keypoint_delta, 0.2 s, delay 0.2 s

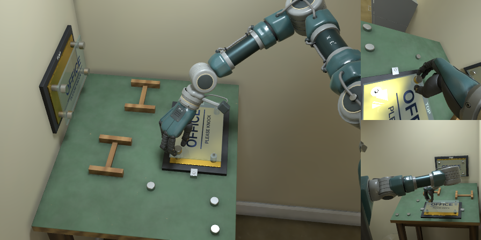R 5 1009 835, 1 100 0, -74 1 -68, 27, tips 15 26 125, 24 68 126, 6 67 125, -10 39 64, -21 39 58. Base. Camera 1919, 1 73 68, 100 -1 0

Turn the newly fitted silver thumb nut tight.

R502500498470500512528499492t500500500i500499500m500499500r500501501l500500501 B500500500
